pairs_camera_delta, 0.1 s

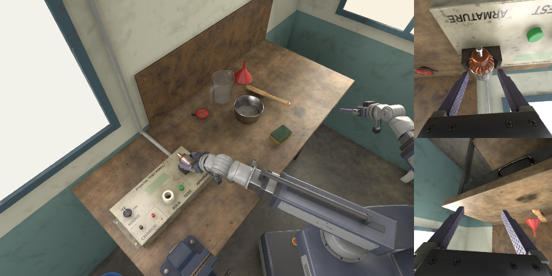R 690 -138 1185, -11 -18 98, -99 14 -9, 80. L -78 92 1026, -54 0 84, -66 62 -43, 62. Camera 1010, 0 -57 -82

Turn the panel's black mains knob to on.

R: position x=+0 y=+0 z=+0 | L: position x=-7 y=-5 z=-22 rotation rx=+4.0 ry=-6.9 rz=-1.1
